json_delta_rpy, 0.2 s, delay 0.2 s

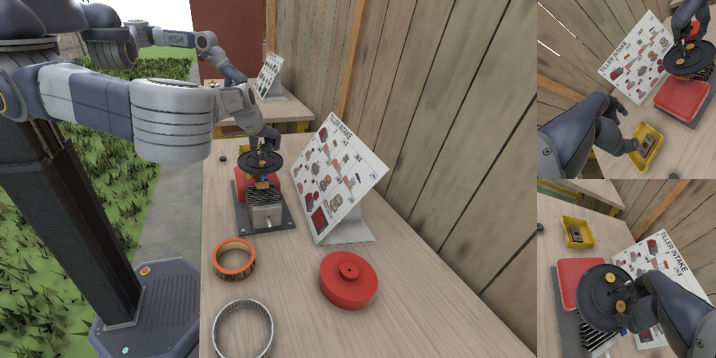R 501 -22 234, -1 0 -100, 74 67 -1, 18, tips 15 23 124, 15 70 125, 6 43 74, -10 40 66, -21 39 59. L 460 298 323, 0 0 -100, -91 42 0, 30, tips 15 -16 125, 15 -78 125, 7 -44 74, -10 -40 66, -21 -39 60. Base. Camera 380 -688 606, 18 81 -56, 98 -20 1

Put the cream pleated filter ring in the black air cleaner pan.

{"right": {"position": {"x": 0.1, "y": -0.8, "z": -2.9}}, "left": {"position": {"x": -0.6, "y": 2.7, "z": 0.1}, "grip": 0.31}}
